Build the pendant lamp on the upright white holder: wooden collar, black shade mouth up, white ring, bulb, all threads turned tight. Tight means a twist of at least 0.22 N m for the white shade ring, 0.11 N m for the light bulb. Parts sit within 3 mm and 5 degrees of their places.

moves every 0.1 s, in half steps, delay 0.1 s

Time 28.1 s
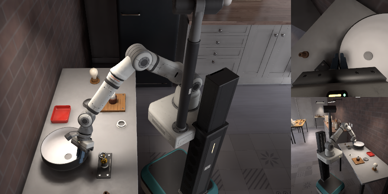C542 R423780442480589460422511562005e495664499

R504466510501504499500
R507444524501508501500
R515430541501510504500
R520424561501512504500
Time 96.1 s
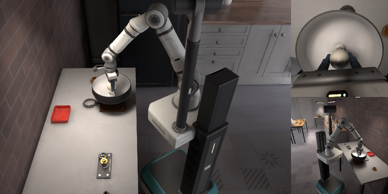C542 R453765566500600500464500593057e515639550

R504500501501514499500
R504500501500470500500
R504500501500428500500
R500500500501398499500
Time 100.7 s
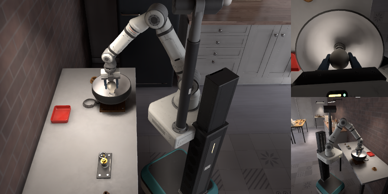C542 R453765566501600501600499503056e515639550

R504500501499622501500
R504500501500622500500
R504500501499622499500
R504500501499622499500
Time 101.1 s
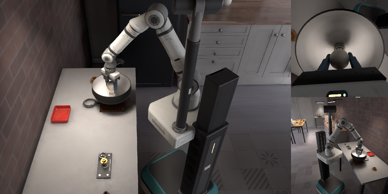C542 R453766566500600500569500428056e515639550

R504500501499622499500
R504500501499622499500
R504500501499622499500
R504500501497622500500
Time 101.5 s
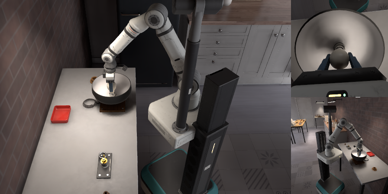C542 R453766566500600501504501400056e515640550

R504500501497622500500
R504500501497622500500
R504500501499622501500
R504500501499622501500
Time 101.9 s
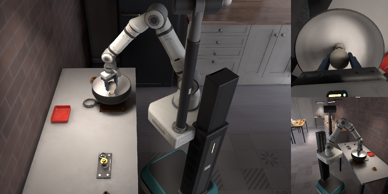C542 R453766566501600501422501437056e514640550

R504498501499622501500
R503498500499622501500
R503498500499622501500
R503498500499622501500
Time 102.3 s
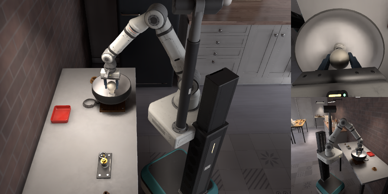C542 R453766566501600501401501515056e514640550

R503498500499622501500
R503498500500622500500
R504498501500622500500
R504498501500618500500
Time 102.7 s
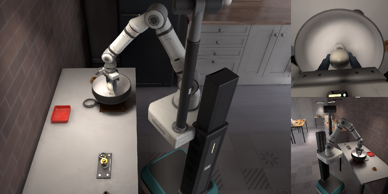C542 R453766566501600500445500583056e514640550

R504498501500598500500
R504498501500566500510
R504498501500518500500
R503498500500472500500
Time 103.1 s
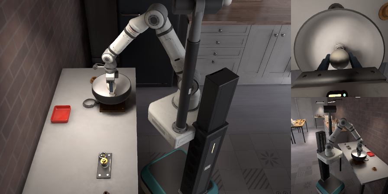C542 R453766567501600500499500600063e514640550

R499500499500428500500
R499500499500400500500
R500500500500384500500
R501498501500380500500
